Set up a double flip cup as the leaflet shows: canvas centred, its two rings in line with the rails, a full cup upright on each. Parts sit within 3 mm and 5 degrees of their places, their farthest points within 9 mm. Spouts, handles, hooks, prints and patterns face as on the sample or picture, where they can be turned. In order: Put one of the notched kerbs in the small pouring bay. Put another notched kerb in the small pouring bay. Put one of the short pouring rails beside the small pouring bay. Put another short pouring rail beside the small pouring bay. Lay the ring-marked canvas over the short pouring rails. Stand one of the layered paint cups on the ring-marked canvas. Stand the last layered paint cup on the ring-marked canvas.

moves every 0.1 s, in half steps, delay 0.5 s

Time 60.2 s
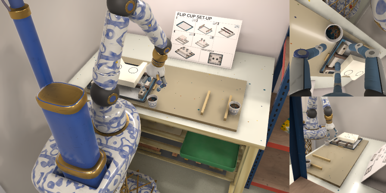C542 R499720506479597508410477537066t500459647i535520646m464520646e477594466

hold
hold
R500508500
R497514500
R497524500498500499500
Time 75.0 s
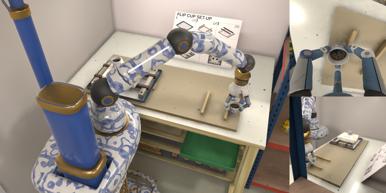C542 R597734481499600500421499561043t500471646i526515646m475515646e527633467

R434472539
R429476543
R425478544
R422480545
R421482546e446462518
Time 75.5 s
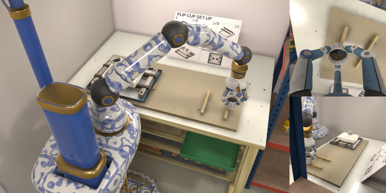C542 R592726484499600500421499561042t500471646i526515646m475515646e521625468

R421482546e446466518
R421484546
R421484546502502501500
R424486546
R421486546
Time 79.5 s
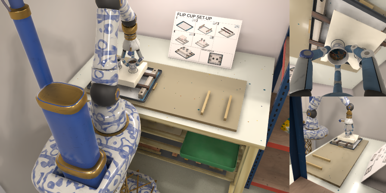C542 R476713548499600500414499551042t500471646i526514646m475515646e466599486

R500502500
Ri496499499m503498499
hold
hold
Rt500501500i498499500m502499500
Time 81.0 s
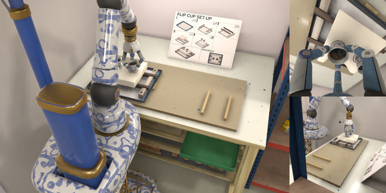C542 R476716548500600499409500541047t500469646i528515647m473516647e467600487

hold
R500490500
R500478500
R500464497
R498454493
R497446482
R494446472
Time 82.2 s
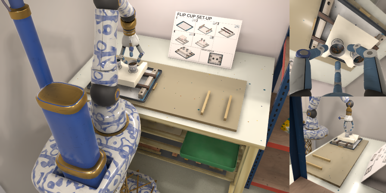C542 R476705546500600500409500541057t500463646i532518647m468519647e465597481

hold
R500498500
hold
hold
R500500500
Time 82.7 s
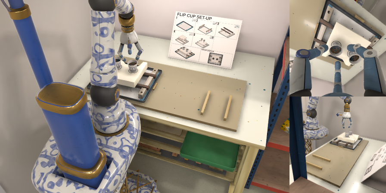C542 R475699541500600500409500541057t500463646i532518647m468519647e462594473

hold
hold
hold
hold
hold
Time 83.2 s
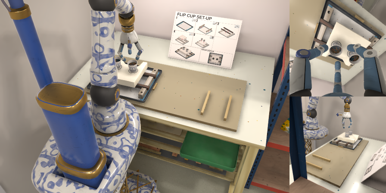C542 R475699541500600500409500541057t500463646i532518647m468519647e462594473

hold
hold
hold
hold
hold
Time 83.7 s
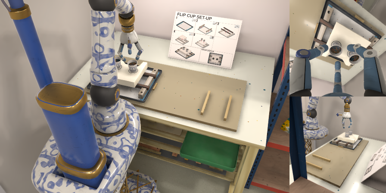C542 R475699541500600500409500541057t500463646i532518647m468519647e462594473

done
